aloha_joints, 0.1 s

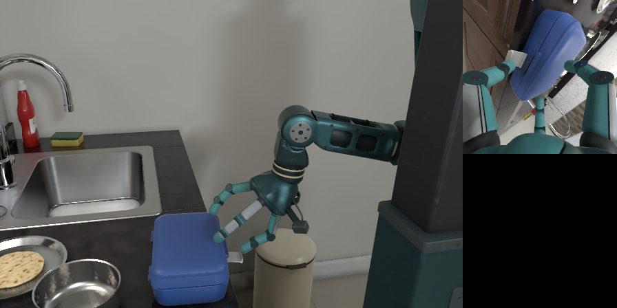R joints -78 -20 120 1 -93 -7, 131 298 85, 7 73 -68, 6 67 74, 93, tips 0 -55 153, 47 27 153, -47 27 153. Torso joints 801. Camera -542 452 525, 90 -21 -38, -22 -97 2
[-1.354, -0.350, 2.094, 0.014, -1.615, -0.123, 0.63, 0.000, -0.055, 0.153, 0.047, 0.027, 0.153, -0.047, 0.027, 0.153, 0.801]

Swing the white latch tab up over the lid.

[-1.344, -0.393, 2.067, 0.026, -1.500, -0.140, 0.80, 0.000, -0.068, 0.153, 0.059, 0.033, 0.153, -0.059, 0.034, 0.153, 0.801]
